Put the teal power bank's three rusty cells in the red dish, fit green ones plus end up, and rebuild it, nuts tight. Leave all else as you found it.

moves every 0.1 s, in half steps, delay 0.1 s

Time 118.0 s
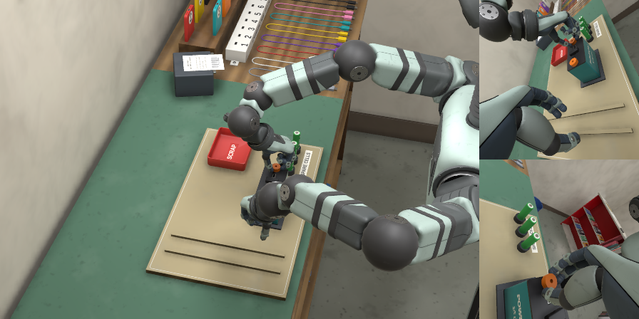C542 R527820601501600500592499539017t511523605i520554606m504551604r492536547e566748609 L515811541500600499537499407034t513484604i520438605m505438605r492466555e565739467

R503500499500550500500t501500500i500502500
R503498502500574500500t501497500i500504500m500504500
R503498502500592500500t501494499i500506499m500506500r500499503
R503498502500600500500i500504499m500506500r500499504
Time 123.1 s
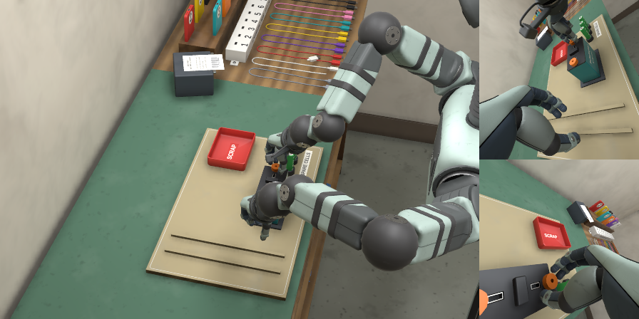C542 R527820601501600500459500591022t513522604i520557605m506556605r492534556e577728605 L515811541500600499537499407034t513484604i520438605m505438605r492466555e565739467

Rt500503500i500496500m500496500
Rt500503500i500496500
Rt500503500i500501500m499500500
Rt500503499i499498499m500499499
Rt501508498i499496499m500496499r500500498
Rt501511497i499493498m500494498
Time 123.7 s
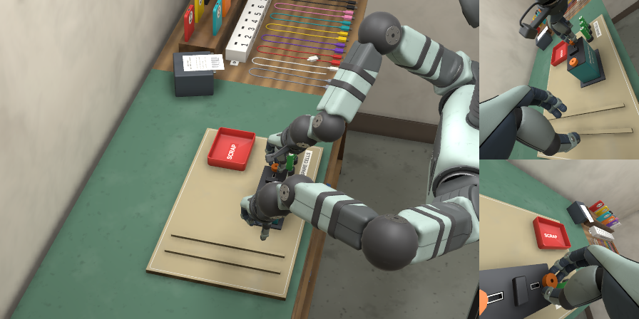C542 R527820601501600500459500591017t513525604i520555605m505554605r492534555e577728605 L515811541500600499537499407034t513484604i520438605m505438605r492466555e565739467

R502498501500490500500r500500497
R502498501500468500500t501511497i499493498m500494498
R502498501500442500500r500500498
R501498503500416500500r500500498
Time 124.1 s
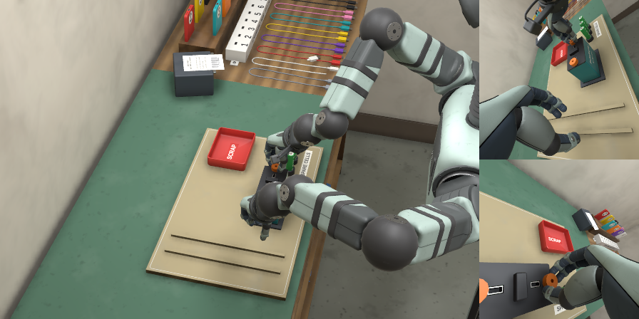C542 R527820601501600500440500580015t513525604i520554605m506552605r492534552e579725609 L515811541500600499537499407034t513484604i520438605m505438605r492466555e565739467

R501500503500400500500r500500498
R502500501500396500500
R502498501500396500500r500500498e520494619
R502498501500396500500
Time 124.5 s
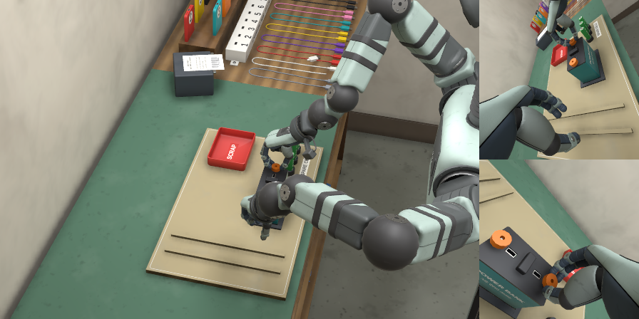C542 R527820601501600501400501507015t513525604i520554605m506552605r492534550e584720629 L515811541500600499537499407034t513484604i520438605m505438605r492466555e565739467

R502500501500398500500
R502500501500396500500r500501498
R500500500500394500500
R501500498500394500500
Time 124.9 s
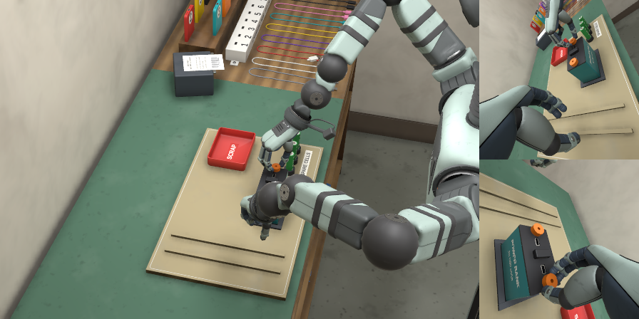C542 R527820601501600500417501444015t513525604i520554605m506552605r492535548e588726651 L515811541500600499537499407034t513484604i520438605m505438605r492466555e565739467

R501500498500392500500
R503500499500392500500t499512496r500501499
R503500499500394500500
R504500498500394500500
